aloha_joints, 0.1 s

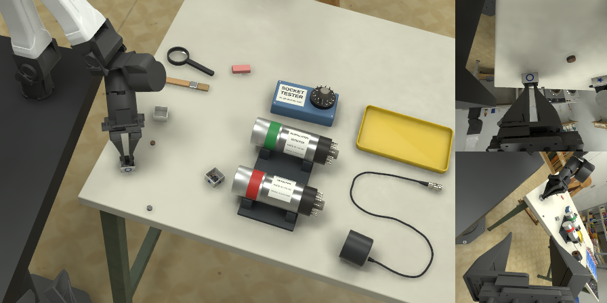R joints -9 -5 139 50 32 37, 253 -170 134, 9 84 -53, 71 32 63, 75. L joints 13 -11 152 11 56 -48, 289 176 25, 24 -64 -73, 93 36 0, 10. Camera 551 -598 1175, -5 59 -81, 98 18 7
[0.225, -0.191, 2.657, 0.199, 0.969, -0.832, 0.13, -0.155, -0.079, 2.427, 0.866, 0.564, 0.644, 1.00]

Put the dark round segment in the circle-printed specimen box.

[0.230, -0.172, 2.663, 0.170, 0.969, -0.828, 0.09, -0.155, -0.079, 2.427, 0.866, 0.564, 0.644, 1.00]
